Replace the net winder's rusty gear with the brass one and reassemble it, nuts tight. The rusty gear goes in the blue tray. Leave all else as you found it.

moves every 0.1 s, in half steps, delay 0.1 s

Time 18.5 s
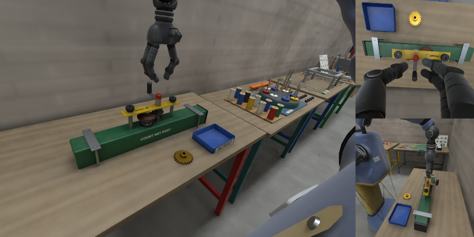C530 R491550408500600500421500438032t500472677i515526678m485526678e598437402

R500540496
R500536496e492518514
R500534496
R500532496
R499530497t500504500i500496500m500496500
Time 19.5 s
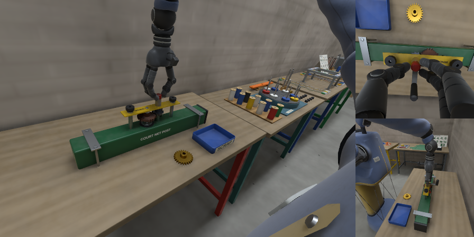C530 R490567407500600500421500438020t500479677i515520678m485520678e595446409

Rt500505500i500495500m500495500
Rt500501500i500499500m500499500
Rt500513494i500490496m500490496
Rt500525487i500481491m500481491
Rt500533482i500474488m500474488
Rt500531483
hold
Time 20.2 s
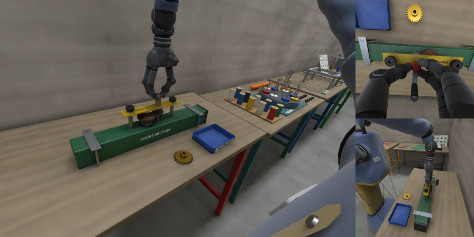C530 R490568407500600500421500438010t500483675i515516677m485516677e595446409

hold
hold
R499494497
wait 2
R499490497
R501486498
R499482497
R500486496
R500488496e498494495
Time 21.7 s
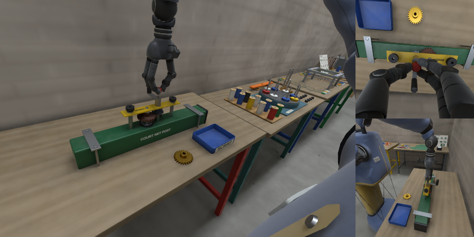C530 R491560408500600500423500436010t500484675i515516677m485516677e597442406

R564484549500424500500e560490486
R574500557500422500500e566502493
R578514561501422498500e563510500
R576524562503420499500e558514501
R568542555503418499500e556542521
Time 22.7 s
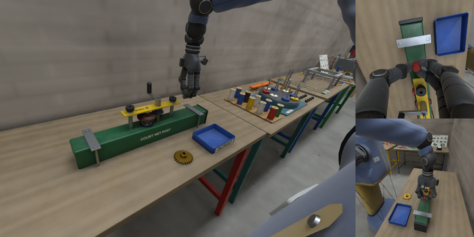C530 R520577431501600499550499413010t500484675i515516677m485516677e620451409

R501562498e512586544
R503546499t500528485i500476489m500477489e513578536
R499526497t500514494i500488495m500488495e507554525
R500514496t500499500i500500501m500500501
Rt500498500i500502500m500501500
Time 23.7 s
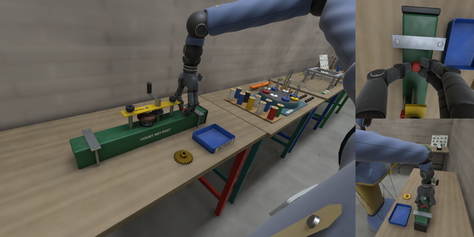C530 R520593431500600500562500421020t500478675i515521678m485521677e621469419

Ri500504500
Ri500501500
R501498498
hold
Ri500499500
hold
R500494496i500499501m500500501
R500478496
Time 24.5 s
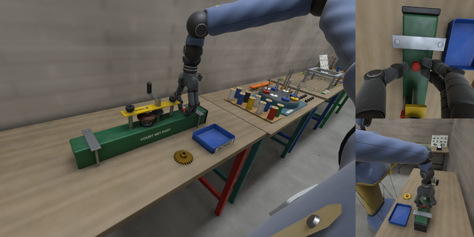C530 R520593431500600500562500421032t500473676i515527678m485527678e621469419

R499460497t500499500
R499438497
R500422496500504500500
R498406495500526500500e509462478
R494400493500548500500e503458477
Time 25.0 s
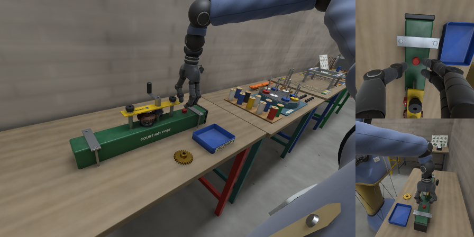C530 R520582431500600500561500421033t500472676i515526679m485527678e624465416

R481398483501564498500e489460480
R464410467499572497500e469446476
R442440452498574499500e447444478
R426468439500572500500e434462492
R420488432500572500500e426488506
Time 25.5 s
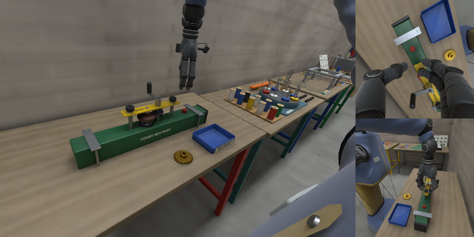C530 R513559426500600500509500400033t500472676i515526679m485527678e619451409

R418496431500574500500e424498509
R423512435499576502500e427508513
R433526442499572502500e434518518
R459544463499554502500e456532523
R483558484499534502500t500504500i500495499m500495499e478540526
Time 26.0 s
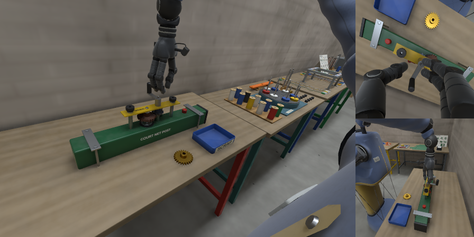C530 R493561409501600501445501416033t500472676i515526679m485527678e599449411

R500552496499516502500i500494499m500494499e495538522
R502536496499506502500t500504501i500494500m500494500e500526515
R500518496t500504500i500495500m500495500
R499504497t500505500i500495500m500496500
Rt500506500i500495500m500495500
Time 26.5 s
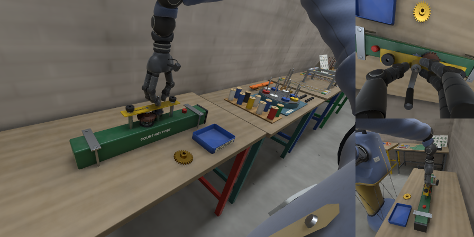C530 R491572407501600500433501426022t500476677i515520678m485521678e595455415

Rt500505500i500495500m500495500
Rt500504499i500497499m500497499
Rt500515493i500489495m500489495
Rt500525487i500481491m500481491
Rt500527486i500479490m500479490
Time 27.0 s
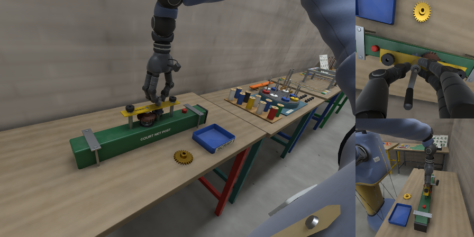C530 R491572407500600500433500426014t500481677i515516678m485518678e595455415

Ri500479491m500478491
hold
R499482497
R499462497
R500440496
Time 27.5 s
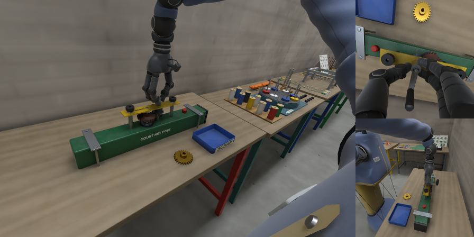C530 R491572408500600500433500426011t500482676i515515677m485517678e595455415

R499422493e509464478
R485428474499500497500e487438460
R468442447495500496500e459436457
R452472423494500493500e439464474
R444500411493500495500e428492491
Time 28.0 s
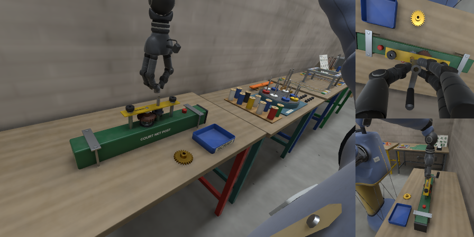C530 R488556402502600499433500426011t500482676i515515677m485517678e593443407

R444520407493500495500e421506497
R444520407493500495500e421508497
R443520404492500494500e418512498
R443518404492500494500e417516496
R443520404493500497500e418518494
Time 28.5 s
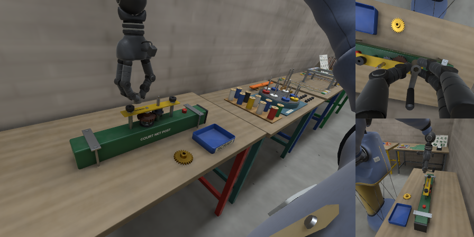C530 R473559379507599493433500426011t500482676i515515677m485517678e571442404

R442520406493500497500e419520492
R444520407493500497500e416522489
R444520407493500495500e415524486
R443520404493502495500e414526483
R442518406493502497500e415528480
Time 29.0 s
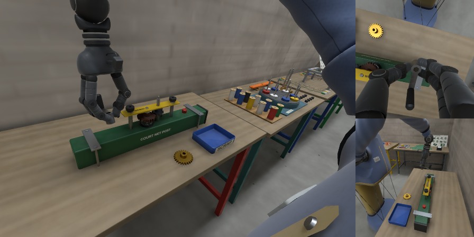C530 R458565354512598487433499426011t500482676i515515677m485517678e548446400

R444520407491500496500e418530479
R444522407493500497500e416542482
R447534410493500495500e412558487
R450548418493500495500e417562487
R460570435493500497500t500525488m500477490e427568493
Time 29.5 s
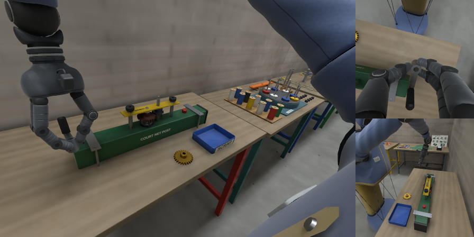C530 R443572330517597481432497427011t500482676i515515677m485517678e524455394

R473588456493500497500e441574501
R488600478493502497500e454580511
R495602491493502497500e467580517
R500592500494500498500e476570516
R500576500e482556512
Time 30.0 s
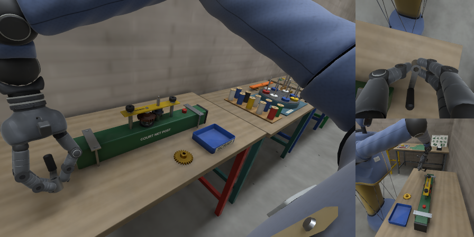C530 R437596320522594474432496427011t500482676i515515677m485517678e509473393

R499554497500500500500e486540507
R502540496t500522490i500483493m500480491e490530504
R501524498t500509497i500493498m500492497e496518505
R501510498t500499500i500501500m500501500e498510504
R499502497t500498500i500501500m500502500e499504502
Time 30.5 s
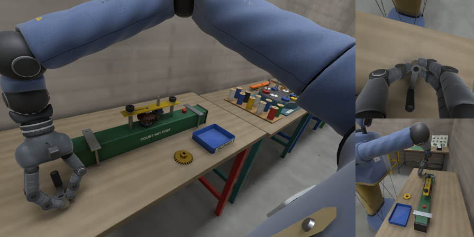C530 R437610320523593473432496427012t500482676i515515678m485517678e505483395

Rt500497499i500503499m500503500e500502500
Rt500497500i500504500m500504500
Rt500493500i500509500m500508500
Rt500493500i500509500m500506500
Rt500495500i500506500
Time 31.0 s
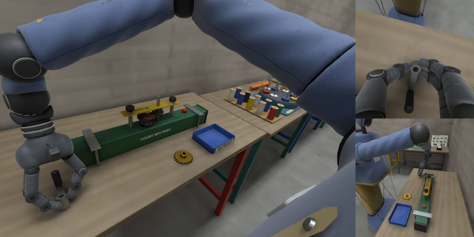C530 R437611320523594473432495427023t500477676i515521678m485523678e505484395

R498492499t500496500i500504500m500503500
R496478505
R492460510
R488440512
R486424514503506499500e516452492
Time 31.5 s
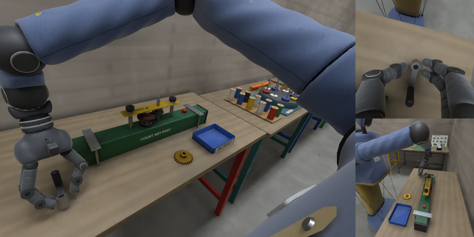C530 R436605322522594473432495427036t500470676i515528678m485528678e507479394

R485408515508518497500e520444489
R488394512510528496500e522442488
R495390507513534495500e527440487
R508394512513536495500e535442493
R528410531513538495500e553450509
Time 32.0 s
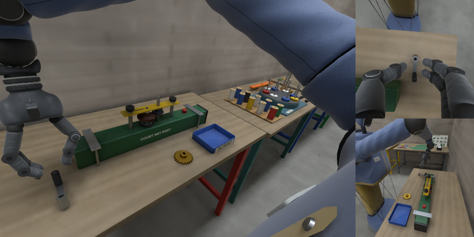C530 R433582325520595476420501440036t500470676i515528678m485528678e513466392

R548432557513538495500e572450519
R562458576512538496500e584448522
R567480582512538496500e585464529
R569488583512538496500e584484537
R567492582512538496500e583496539
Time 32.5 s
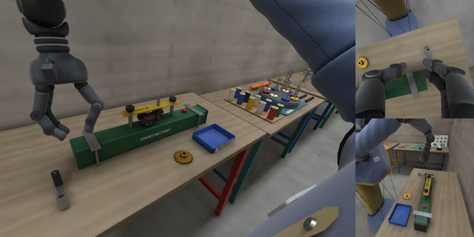C530 R445567341515597481404509472036t500470676i515528678m485528678e533453398

R567492584512538496500e585496536
R568492585512538496500e588474517
R569490583512538498500e589466509
R569488583512538498500e591480516
R568490585511538500500e589500525
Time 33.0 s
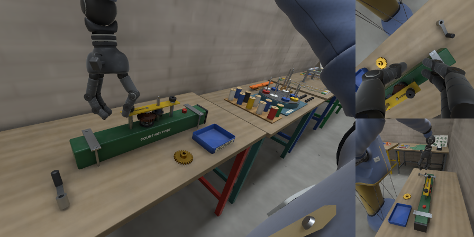C530 R463566364511598486401512508036t500470676i515528678m485528678e557448405

R568492585511538500500e588506524
R568492585511538500500e587510521
R567490582509538499500e586510517
R567490582511538500500e585512514
R568490585511538500500e585498503
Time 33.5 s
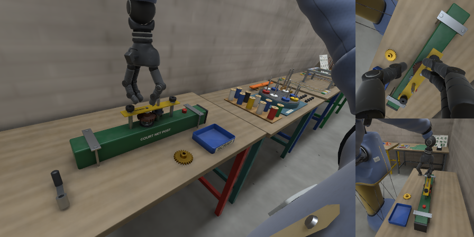C530 R482564388506599491410510543036t500470676i515528678m485528678e582449411

R567492584510538502500e582484491
R567492582508540501500e581492493
R566498580508540501500e579512503
R557512572507536503500e567528511
R537534546507530503500e543534516
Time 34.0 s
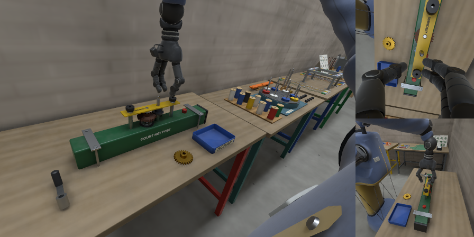C530 R500563411503600496431504573036t500470676i515528678m485528678e604449410

R519550521506524500500t500505500i500496500m500495500e518534519
R505546504504512500500t500510500e501528518
R498532499i500496500e499520513
R499512497502500501500t500503500i500496500m500495500
Rt500498500i500496500m500495500
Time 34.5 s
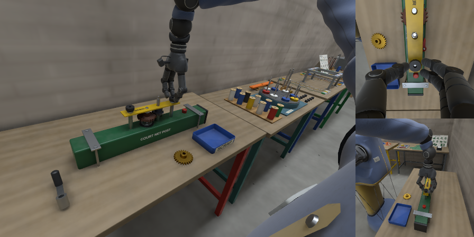C530 R505573418501600500445501583027t500475676i515525678m485524678e609456414

Ri500496500
Rt500511497i500494498m500494498
Rt500525491i500486495m500486494
R500498496t500535484i500478491m500478490
R497498497500484500500t500534483i500477490m500478490
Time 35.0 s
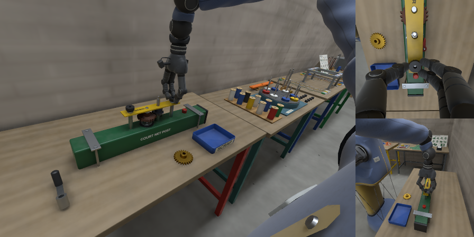C530 R505574418501600500445500583021t500476676i515521677m485518677e610456414

R495496496500466500500i500476490m500477490
R495496496500452500500t500532484
R494496493500444500500m500478491e495492496
R495496491500436500500e496488494
R496496490500430500500e498490495
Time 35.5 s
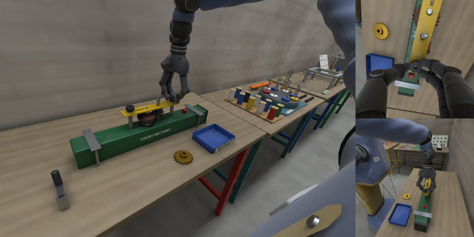C530 R505574418501600500422501563019t500478676i515521677m485518677e609455413

R498496490500420500500e498490495
R498496490500412500500e498490495
R499496491500404500500e499490493
R502496490500400500500e499488491
R502496490501400498500e497488492
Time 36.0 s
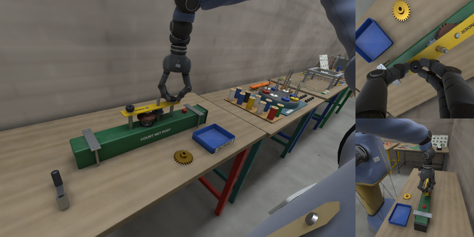C530 R505574418500600500400500495019t500478676i515521677m485519677e609451411

R501498492499398497500e494488493
R503498493499398497500t500531485i500478491e494488493
R503496493498400499500e495486491
R502498494500400500500e495486491
R504498495501400498500
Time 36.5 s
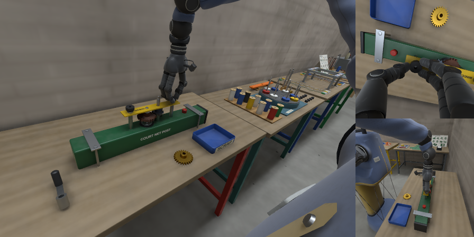C530 R505574418500600500442500419019t500478676i515521677m485519677e608447409

R502496494501400498500e489484491
R502498496501398498500
R502498496501396498500e488482488
R502496496501396498500
R502498496501396498500e487480486
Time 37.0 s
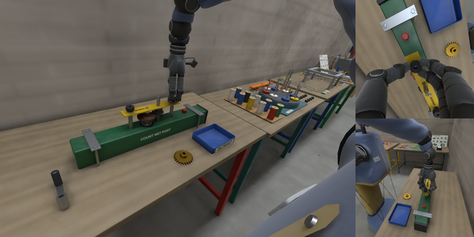C530 R504574418500600500529500404019t500478676i515521677m485519677e605442405

R502498496500396500500
R502496496500398500500e489480485
R502498496500398500500
R502498496501396498500e485478485
R502496496503396499500
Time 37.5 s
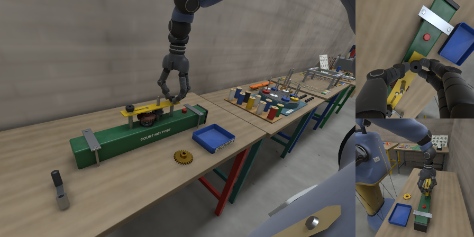C530 R504574418500600500594500465019t500478676i515521677m485518677e602436401

R502496496502396501500e488478482
R503496497500396500500
R503496499500398500500
R503498499500402500500t500530485m500479491e500500500
R503496499500402500500e504506506
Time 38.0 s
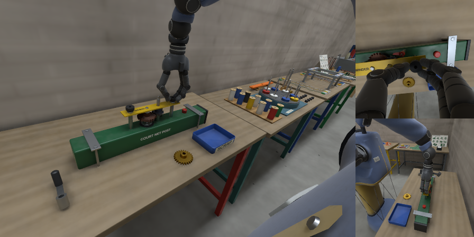C530 R504573417501600500584499554019t500478676i515521677m485518677e599430396

R503496499500408500500t500522491i500484494m500485494e506508507
R503498499500438500500t500507498i500495499m500496499e507512509
R500496500500478500500t500499500i500501500m500501500e514528523
R498496499500534500500t500498500i500502500m500502500e533570555
R499494497500578500500t500498500i500503500m500504500e536582563
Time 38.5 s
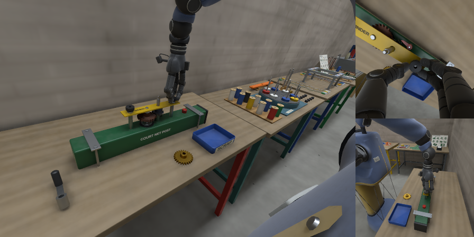C530 R505573417500600500537500593022t500476677i515522678m485519677e601433398

R499496497500600500500t500497500i500504500m500505500
R497494497500602500500t500495499i500504500m500507500
R496496494500600500500t500496499i500504500e503524514
R497496497500602500500t500498500
R499498497501602498500
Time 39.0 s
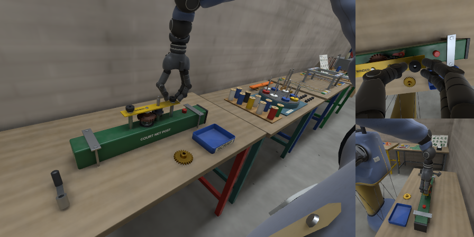C530 R505573418500600500593500536034t500470676i515527678m485527677e607446408

R500498500500602500500m500501501e503520514
R498498499502600501500
R499498497500600500500
R499498497500602500500e503524514
R500496500500602500500
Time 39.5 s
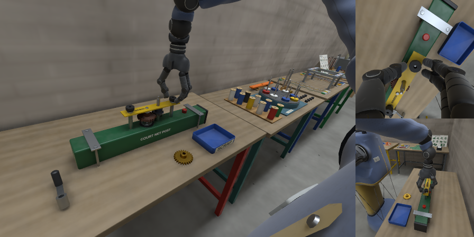C530 R504573418500600500585500447037t500470676i515528678m485529678e608451411

R499496497500602500500e502518510
R499498497500602500500
R501498498500602500500e504520510
R501496498500600500500
R501496498500602500500e504520510
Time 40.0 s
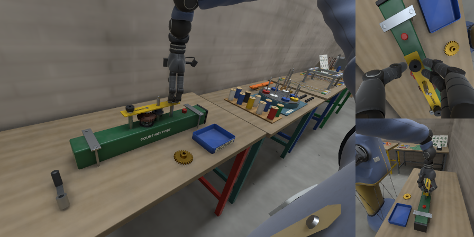C530 R504573418500600500508500400037t500470676i515528678m485529678e609455414

R501498498500600500500
R501498498500598500500e504518510
R501498498500598500500
R502496496500598500500e503516508
R502498496500596500500
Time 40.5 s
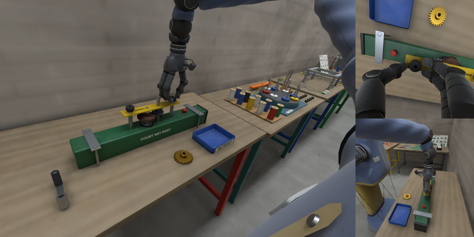C530 R505573418500600500426500433037t500470676i515528678m485529678e610459416

R500496496500596500500e503516508
R502498496500598500500
R502498496500598500500e503516508
R500498496500596500500
R498498495500596500500t500505500i500496500m500494499e501516507
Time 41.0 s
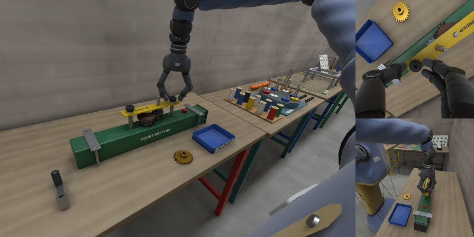C530 R505573418500600500401501515037t500470676i515528678m485529678e611463418

R500500496500598500500
R500502496502592501500t500505500i500496500m500495500e506516507
R500500496502556501500t500504500i500496500m500496500
R500500496500522500500t500501500i500501500m500501500
Rt500508497i500495498m500495498
